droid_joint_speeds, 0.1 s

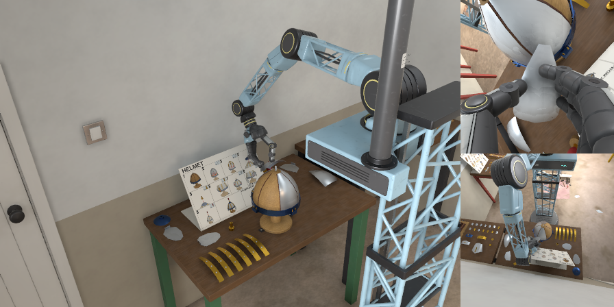R joints 13 82 18 64 -19 77 -22, 684 -36 238, -64 4 -77, 67 51 -54, 45, tips 0 -28 175, 30 10 174, 0 40 179, -30 46 178. Torso joints 860. Base. Camera -583 1009 1200, 73 -48 -49, -58 -81 -6

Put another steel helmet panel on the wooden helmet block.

[-0.20, 0.03, 0.13, -0.05, -0.24, 0.30, -0.66, 0.80, 0.000, 0.000, 0.000, 0.000, 0.000, 0.000, 0.000, 0.000, 0.000, 0.000, 0.000, 0.000, 0.000, 0.000, 0.000, 0.00]
